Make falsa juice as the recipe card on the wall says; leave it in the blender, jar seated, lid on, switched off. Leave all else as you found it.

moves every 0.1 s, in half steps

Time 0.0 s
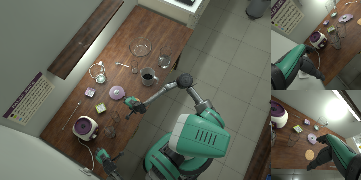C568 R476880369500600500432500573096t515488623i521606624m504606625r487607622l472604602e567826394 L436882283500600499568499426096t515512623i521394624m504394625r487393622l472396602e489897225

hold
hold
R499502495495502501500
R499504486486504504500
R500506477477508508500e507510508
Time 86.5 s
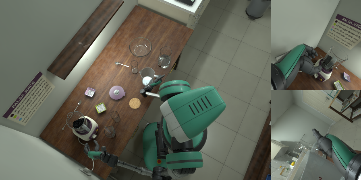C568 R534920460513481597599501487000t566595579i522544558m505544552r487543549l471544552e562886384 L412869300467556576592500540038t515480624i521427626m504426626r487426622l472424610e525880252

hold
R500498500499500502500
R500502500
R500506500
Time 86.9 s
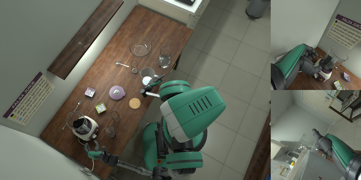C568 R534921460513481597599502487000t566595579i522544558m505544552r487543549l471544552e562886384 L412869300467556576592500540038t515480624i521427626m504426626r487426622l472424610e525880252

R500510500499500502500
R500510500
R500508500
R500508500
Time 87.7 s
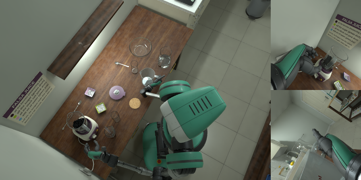C568 R534922460513482597599502487000t566595579i522545558m505544553r487543549l471544551e561886384 L412869300467556576592500540038t515480624i521427626m504426626r487426622l472424610e525880252

hold
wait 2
R500500500i500501498m500502498r500501499l499500500
R500502500i499500514m500498516r501497516l500499513
Ri499514537m500510542r501508540l499512533
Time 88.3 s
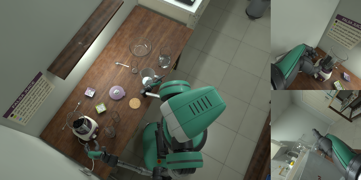C568 R534923460513481597599502487000t566595579i523543560m505543555r488541552l471543555e560886384 L412869300467556576592500540038t515480624i521427626m504426626r487426622l472424610e525880252

Ri500535544m500535554r499532552l498524536
Ri501536531m500537539
Ri501523511m500527516
Ri501508502m499514504r499513504l499506502
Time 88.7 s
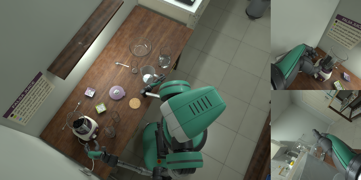C568 R534923460513481597599502487000t565595580i523576604m505574609r487570603l469565590e560886384 L412869300467556576592500540038t515480624i521427626m504426626r487426622l472424610e525880252

hold
R502500497
R515498486i500501500
R530498471500498500500
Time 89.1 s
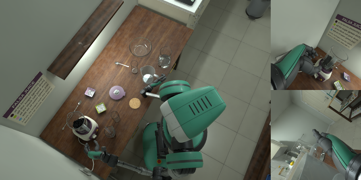C568 R535923459513482597599502487000t565595580i523580605m504584611r487578606l468568591e561886383 L412869300467556576592500540038t515480624i521427626m504426626r487426622l472424610e525880252

R545494466500488500500
R552488465500476500500e592476481
R556472470500468500500e613460496
R552458477500464500500e616446502
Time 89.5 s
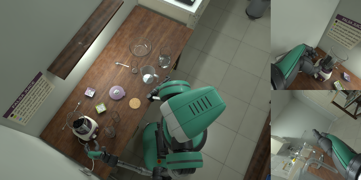C568 R544920452499482598600502502000t565595580i523581605m504584611r487578606l468568591e579881379 L412869300467556576592500540038t515480624i521427626m504426626r487426622l472424610e525880252

R537438489500462500500e609436507
R516422500502462501500e596432514
R491410511502462501500e579434523
R469404517502464501500e564438530
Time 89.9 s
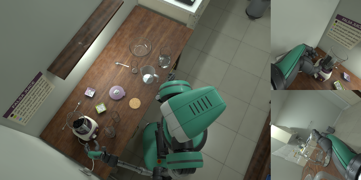C568 R547905451472482594596503529000t565595580i523581605m504584611r487578606l468568591e599868381 L412869300467556576592500540038t515480624i521427626m504426626r487426622l472424610e525880252

R454406520503464499500e548444537
R443412518503464499500e534450541
R433420512502466501500e520462542
R422426508500468500500e508474542
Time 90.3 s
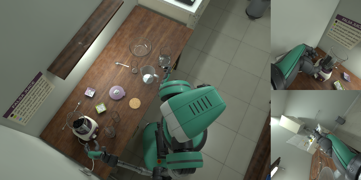C568 R535887454449482584586502552000t565595580i523581605m504584611r487578606l468568591e607857389 L412869300467556576592500540038t515480624i521427626m504426626r487426622l472424610e525880252

R417432508500468500500e501482542
R417434508502468501500e496484544
R421436505502470501500e495490532
R428440505500474500500e494494522
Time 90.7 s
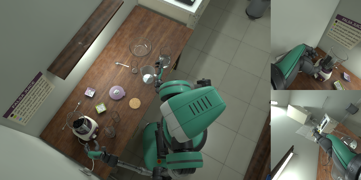C568 R517873455432481571572502569000t565595580i523581605m504584611r487579606l468568591e607854397 L412869300467556576592500540038t515480624i521427626m504426626r487426622l472424610e525880252

R441452505500478500500e495500509
R457464503500482500500e496500507
R477482500
R491494499
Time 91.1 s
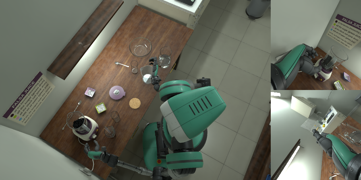C568 R507866455424482562563502578000t565595580i523581605m504584611r487579606l468568591e606854399 L412870300467556576592500540038t515480624i521427626m504426626r487426622l472424610e526880252

hold
hold
hold
R496500500500498500500
R483504497500494500500
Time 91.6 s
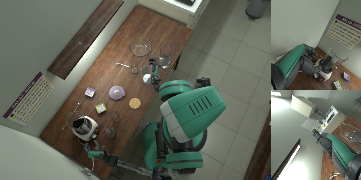C568 R506865455423482562562502578000t565595580i523581605m504584611r487579606l468568591e606855399 L412869300467556576592500540038t515480624i521427626m504426626r487426622l472424610e525880252

R465510493501488498500e489514503
R445516487499480497500e482522503
R428520481499474495500e476526505
R409522473499466495500e469532510
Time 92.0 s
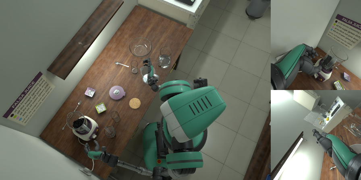C568 R494869452415484550550501587000t565595580i523581605m504584611r487579606l468568591e602859400 L412869300467556576592500540038t515480624i521427626m504426626r487426622l472424610e525880252

R392522463501460494500e459536511
R377524452504452493500e451540513
R365520438506448490500e443542515
R358520425509442489500e435542516
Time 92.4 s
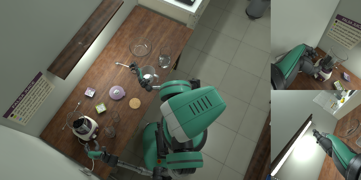C568 R467873440402488518519496598000t565595580i523581605m504584611r487579606l468568591e592867403 L412869300467556576592500540038t515480624i521427626m504426626r487426622l472424610e526880252

R355516412512438486500e427542518
R355512400517434487500e420538519
R361510390521432484500e413534519
R368508385525432484500e407526520
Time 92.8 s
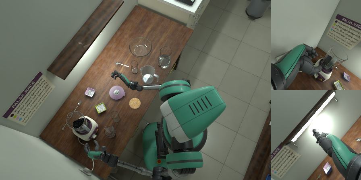C568 R438876419404498472473484595000t565595580i523581605m504584611r487579606l468568591e576875406 L412869300467556576592500540038t515480624i521427626m504426626r487426622l472424610e525880252

R381508383530430485500e403520520
R395508386533430482500e400512521
R410510395537432480500e400504521
R427510407539436481500e399496518
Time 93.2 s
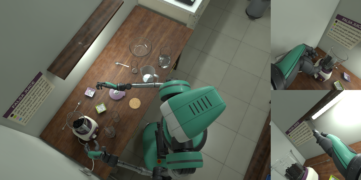C568 R417879395428521434431470566000t565595580i523581605m504584611r487579606l468568591e555879411 L412869300467556576592500540038t515480624i521427626m504426626r487426622l472424610e525880252

R441510422541438482500e403488520
R453510441542442480500e405478524
R467508460543448478500e411472522
R478504478541452477500e417468519
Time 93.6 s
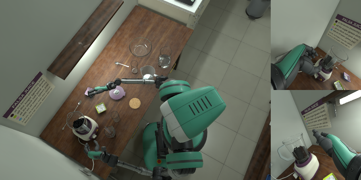C568 R410882384458546422410469530000t565595580i523581605m504584611r487579606l468568591e536875414 L412869300467556576592500540038t515480624i521427626m504426626r487426622l472424610e526880252

R488500493538456478500e425464519
R496496507535460479500e433462517
R502492517533466480500e441460514
R506488526530472480500e449462512
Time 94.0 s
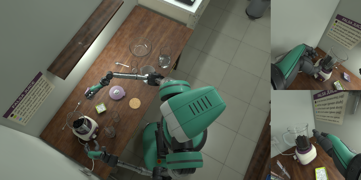C568 R410882386492571430402482494000t565595580i523581605m504584611r487579606l468568591e522868418 L412869300467556576592500540038t515480624i521427626m504426626r487426622l472424610e525880252

R510486531524476482500e456464512
R513486530521478484500e463468511
R512486528517482487500e470472508
R509486524513488489500e478478506
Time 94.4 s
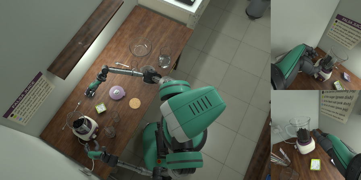C568 R413880392509580441402495479000t565595580i523581605m504584611r487579606l468568591e514861420 L412869300467556576592500540038t515480624i521427626m504426626r487426622l472424610e525880252

R508488518509492492500e484482504
R506492513506494494500
hold
hold
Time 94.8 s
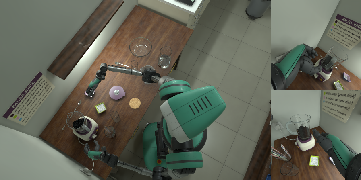C568 R414879395514582444403500475000t565595580i523581605m504584611r487579606l468568591e512858421 L412869300467556576592500540038t515480624i521427626m504426626r487426622l472424610e526880252

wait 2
R501502498 L500498500
R500510500e498512496 Le496508500
R500518500501500498500e498522496 Le491516499
R500524500e497532498 L500498500e487524499
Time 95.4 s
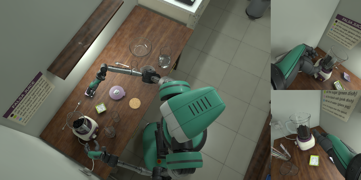C568 R414882395514582444403500476000t565595580i523581605m504584611r487579606l468568591e512861420 L412870300467556576592500540038t515480624i521427626m504426626r487426622l472424610e525881252

R500526500e498534499 Le484526500
R500532500e498540499 Le482530499
R500536500e498544499 Le479534500
R500540500e499548502 Le478536499
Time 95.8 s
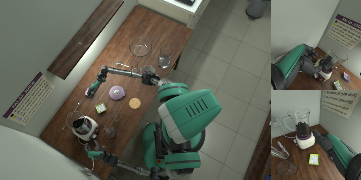C568 R414889395514582445403501476000t565595580i523581605m504584611r487579606l468568591e511868420 L412869300467556576592500540038t515480624i521427626m504426626r487426622l472424610e521887252

R500542500e499548502 L501496498e475536499
R500542500e499550502 L501496498e473536498
R500542500e499550502 Le473536498
R501542498e499550502 Le470534499
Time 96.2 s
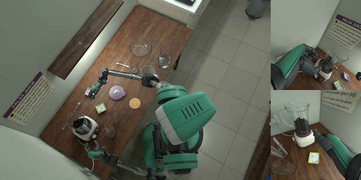C568 R414898395514582444403501476000t565595580i523581605m504584611r487579606l468568591e511879420 L412869300467556576592500540038t515480624i521427626m504426626r487426622l472424610e516895252

R500540500e499548502 L500498500e472532500
R500536500e499544502 Le474530501
R500532500e499538502 L500500500e477526500
R500526500e499534502 Le479522500
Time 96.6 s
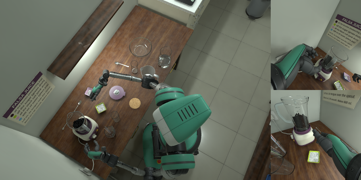C568 R414905395514582445403500476000t565595580i523581605m504584611r487579606l468568591e511888421 L412869300467556576592500540038t515480624i521427626m504426626r487426622l472424610e511901252

R502520501e499528502 Le484518500
R502514501e499520502 L502500501
Re500512500
hold
